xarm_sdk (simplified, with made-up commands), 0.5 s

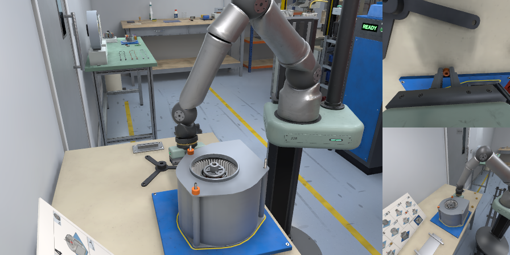R 327 -362 15, 19 8 -98, -41 91 0, 16. Base. Camera 1136 -239 586, -90 -13 -42, -13 99 -2
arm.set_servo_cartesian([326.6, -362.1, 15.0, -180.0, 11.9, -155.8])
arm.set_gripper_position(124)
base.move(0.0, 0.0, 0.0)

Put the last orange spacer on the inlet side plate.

arm.set_servo_cartesian([332.0, -353.3, 108.5, -179.9, 11.9, -155.7])
arm.set_gripper_position(0)
